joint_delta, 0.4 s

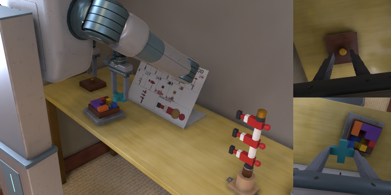R joints 56 13 -85 112 -123 99 102, 425 31 135, 0 0 -100, 13 99 0, 73. L joints 73 53 -105 90 79 -62 31, 584 397 84, 0 0 -100, -16 -99 0, 48. Torso joints 843. Base. Camera -528 -828 813, 71 52 -48, 60 -80 3

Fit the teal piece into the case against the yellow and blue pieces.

R470414482443459507607490 L500499500500500500501500 B500500500
